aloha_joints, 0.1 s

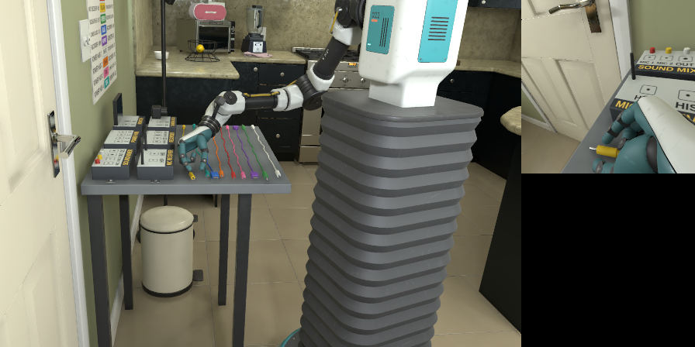R joints -7 37 98 75 -45 12, 439 -284 882, 9 72 -68, 99 -13 0, 10, tips 15 29 124, 16 64 126, 6 44 75, -10 40 66, -21 39 60. Torso joints 444. Base. Camera 844 941 1338, -42 -84 -34, -90 43 6
[-0.116, 0.640, 1.716, 1.312, -0.781, 0.209, 0.11, 0.015, 0.029, 0.124, 0.016, 0.064, 0.126, 0.006, 0.044, 0.075, -0.010, 0.040, 0.066, -0.021, 0.039, 0.060, 0.444, 0.000, 0.000, 0.000]

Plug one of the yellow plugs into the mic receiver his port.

[-0.121, 0.673, 1.696, 1.383, -0.782, 0.155, 0.11, 0.014, 0.028, 0.124, 0.016, 0.064, 0.126, 0.006, 0.044, 0.075, -0.010, 0.040, 0.066, -0.021, 0.039, 0.060, 0.444, 0.000, 0.000, 0.000]
